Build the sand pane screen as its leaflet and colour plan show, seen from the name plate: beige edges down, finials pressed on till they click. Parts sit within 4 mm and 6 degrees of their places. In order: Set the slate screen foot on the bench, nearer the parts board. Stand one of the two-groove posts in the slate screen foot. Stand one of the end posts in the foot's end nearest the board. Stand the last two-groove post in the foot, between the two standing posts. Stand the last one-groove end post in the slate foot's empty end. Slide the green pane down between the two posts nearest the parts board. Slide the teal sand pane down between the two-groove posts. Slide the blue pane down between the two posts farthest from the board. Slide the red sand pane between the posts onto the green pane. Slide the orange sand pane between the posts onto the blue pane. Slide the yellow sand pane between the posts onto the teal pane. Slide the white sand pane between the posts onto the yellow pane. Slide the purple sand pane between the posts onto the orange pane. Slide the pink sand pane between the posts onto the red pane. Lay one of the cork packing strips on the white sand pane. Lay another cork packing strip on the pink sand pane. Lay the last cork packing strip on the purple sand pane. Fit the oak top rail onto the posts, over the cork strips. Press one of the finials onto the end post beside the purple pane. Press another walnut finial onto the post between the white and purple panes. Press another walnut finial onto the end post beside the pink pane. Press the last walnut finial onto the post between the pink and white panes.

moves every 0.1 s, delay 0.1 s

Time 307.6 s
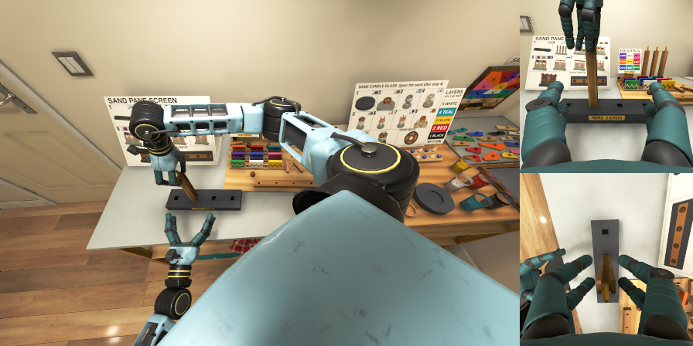C555 R432617328486599501504500600037t519472631i519526631m481527630r481473631e515572340 L445637299502491600600500498112t519566631i519434631m481434631r481566631e430611176 E451555

Rr500499500
R501497499
R501491500r500501500
R502482501500501500500
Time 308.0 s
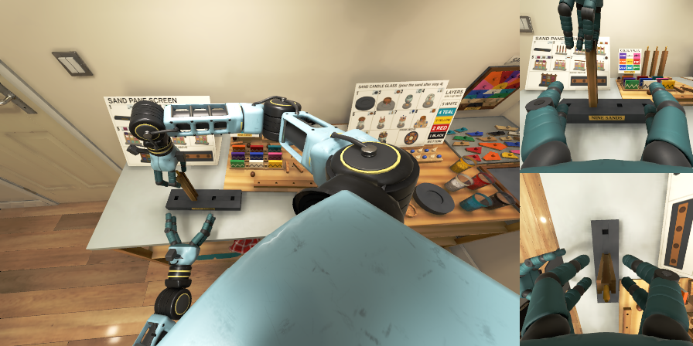C555 R432617328486599501504500600043t519470631i519529631m481530631r481470631e515572340 L445637299502491600600500498112t519566631i519434631m481434631r481566631e430611176 E451555

R507472505500506500500
R514465510500512500500
R526464520500523500500
R537468528500532500500
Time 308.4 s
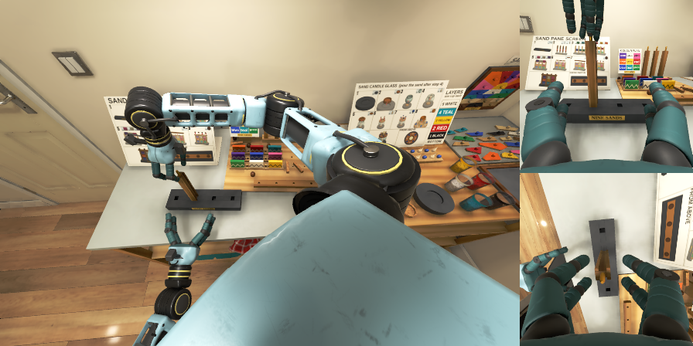C555 R435608330486599502512500599043t519470631i519530631m481530631r481470631e516569341 L445637299502491600600500498112t519566631i519434631m481434631r481566631e430611176 E451555

R546473535500539500500
R551478538500542499500
R553483541500544499500
R554486542500545499500
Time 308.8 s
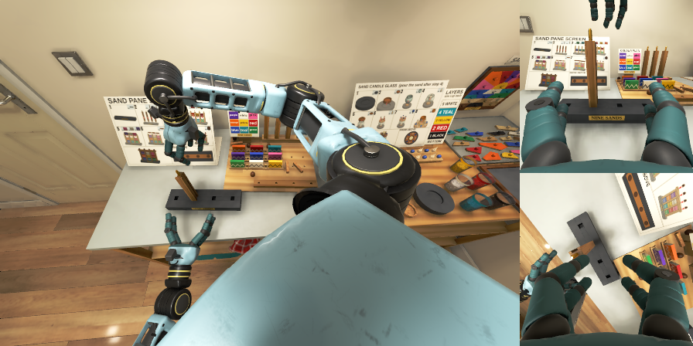C555 R448600340487599507550500587043t519470631i519530631m481530631r481470631e527566344 L445637299502491600600500498112t519566631i519434631m481434631r481566631e430611176 E451555

R555490542500545499500
R555492542500545499500
R555493543500545499500
R555493543500544499500
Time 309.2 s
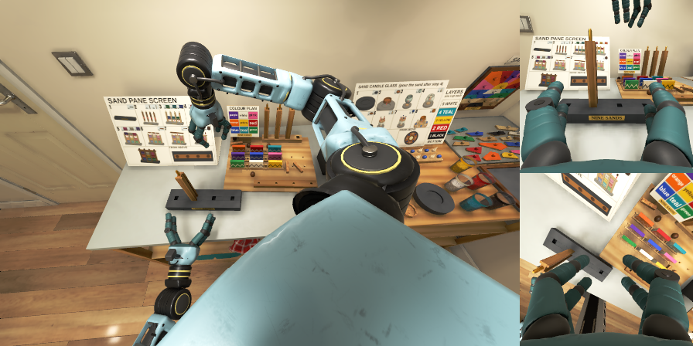C555 R465597354492599512585500553043t519470631i519530631m481530631r481470631e542563345 L445637299502491600600500498112t519566631i519434631m481434631r481566631e430611176 E451555

R555493543500544499500
R555493542500544499500
R555493542500545499500
R555493542501545499500
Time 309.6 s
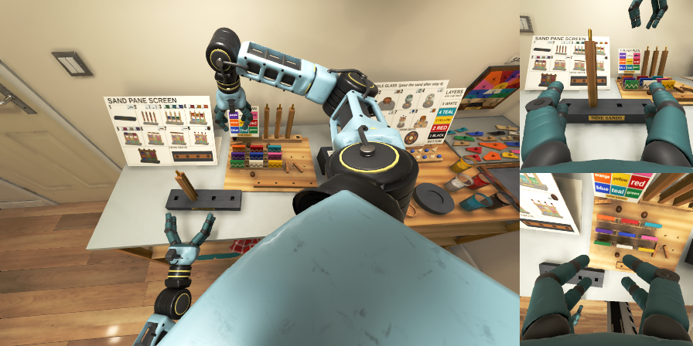C555 R483595368499599513600500508043t519470631i519530631m481530631r481470631e554559344 L445637299502491600600500498112t519566631i519434631m481434631r481566631e430611176 E451555

R555494542501544499500
R555495542501544499500
R554499542501544499500
R554503542501544499500
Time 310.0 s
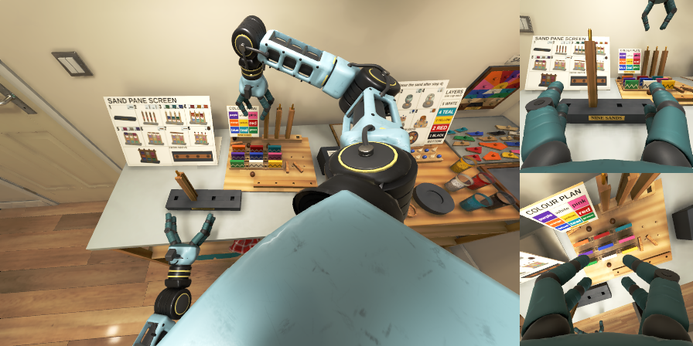C555 R500593382506599512592500460043t519470631i519530631m481530631r481470631e563556341 L445637299502491600600500498112t519566631i519434631m481434631r481566631e430611176 E451555

R553509541501544499500
R553513541501544500500
R553516541501544500500
R552519540501544499500
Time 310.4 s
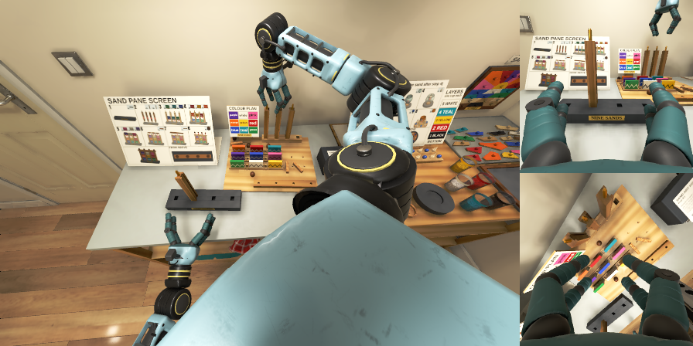C555 R517596395511599508562499422043t519470631i519530631m481530631r481470631e566555340 L445637299502492600600500498112t519566631i519434631m481434631r481566631e430611175 E451555

R550520538501542499500
R545519535501539499500
R538516530501533499500
R530512523501526499500
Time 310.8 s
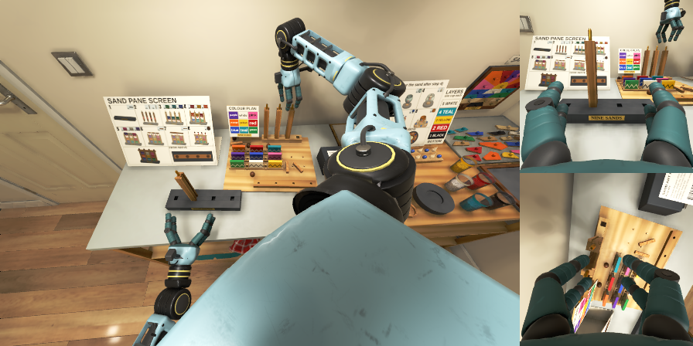C555 R532602407513599502521499402043t519470631i519530631m481530631r481470631e565556340 L445637299502492600600500498112t519566631i519434631m481434631r481566631e429611175 E451555

R521509515501518499500
R514506510501512499500
R508503505501507499500
R505501503501504499500
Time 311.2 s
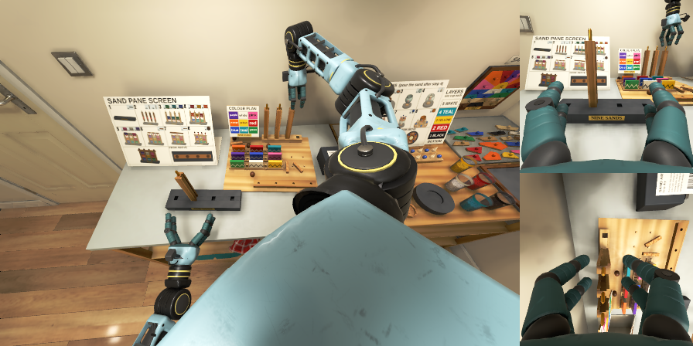C555 R539606412513599499501499400043t519470631i519530631m481530631r481470631e561557342 L445637299502491600600500498112t519566631i519434631m481434631r481566631e429611175 E451555

R503500501
hold
hold
hold
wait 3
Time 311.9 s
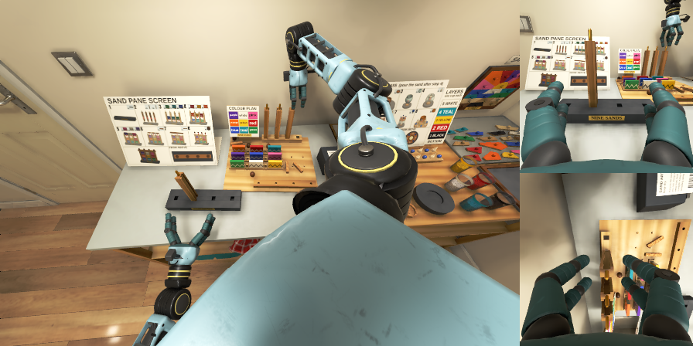C555 R540606413514599499498500400043t519470631i519530631m481530631r481470631e560557342 L445637299502491600600500498112t519566631i519434631m481434631r481566631e429611175 E451555

R499499497
hold
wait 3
R499503498
R499508498501500501500
